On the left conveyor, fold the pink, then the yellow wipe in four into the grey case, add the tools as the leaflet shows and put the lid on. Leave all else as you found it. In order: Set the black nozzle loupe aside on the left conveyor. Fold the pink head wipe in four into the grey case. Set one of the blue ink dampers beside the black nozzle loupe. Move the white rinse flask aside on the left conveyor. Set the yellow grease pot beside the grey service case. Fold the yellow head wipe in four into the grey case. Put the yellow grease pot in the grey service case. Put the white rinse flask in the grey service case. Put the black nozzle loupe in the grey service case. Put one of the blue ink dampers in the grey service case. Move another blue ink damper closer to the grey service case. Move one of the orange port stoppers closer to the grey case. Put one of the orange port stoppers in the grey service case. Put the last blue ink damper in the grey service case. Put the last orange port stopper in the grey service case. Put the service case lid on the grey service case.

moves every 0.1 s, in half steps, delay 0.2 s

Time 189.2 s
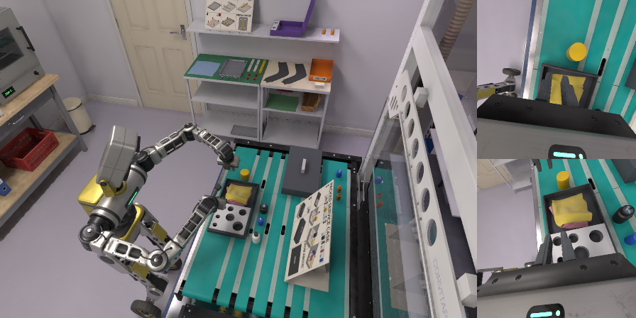C546 R467811477518568571597500475018e411792385 L480811527507595530597500475019e426771561

R461494397481536527500 L562500548475502506522
R461494397482538525500 L555520543475502506500
R461494397483538523500 L544544533476502504500
R461492397484538521500 L525566518483500503500
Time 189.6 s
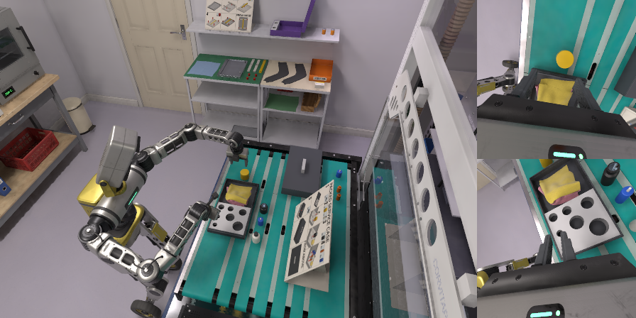C546 R460810457521579557587512453018e406786371 L492810536503599513597501474076e427771560

R461492397485540519500 L508574506490500502500e498522504
R462492395483542519500 L502552501
R462492395482542516500
R461490397483542514500
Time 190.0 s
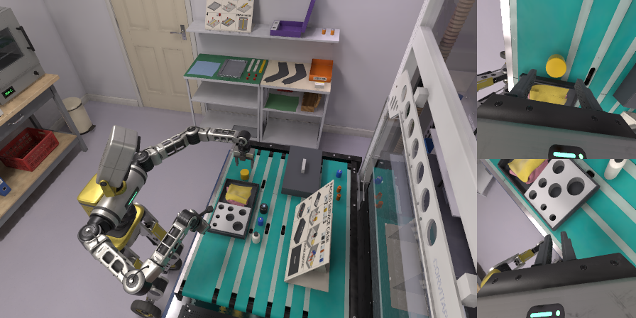C546 R452808435522588542568516428018e397781358 L498823541499600500597501474076e429775558

R459490396483544512500
R460490394484544510500
R462492395483544508500
R462490395482544505500
